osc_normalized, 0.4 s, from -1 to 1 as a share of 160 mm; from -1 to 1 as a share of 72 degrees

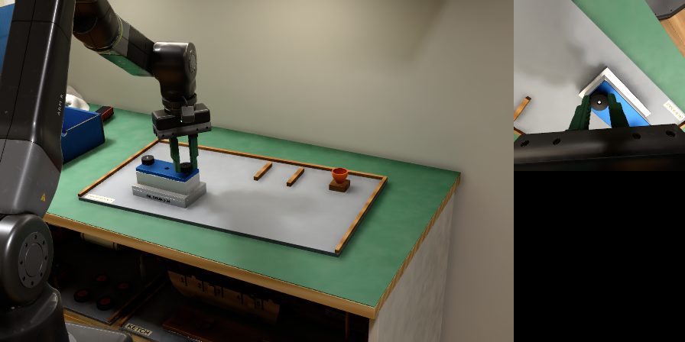R 635 -18 91, 0 0 -100, -63 78 0, 25. Camera -561 -582 720, 85 29 -44, 30 -95 -4

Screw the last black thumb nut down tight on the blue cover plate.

[-0.001, 0.002, -0.001, 0.001, 0.000, -0.259, 0.27]
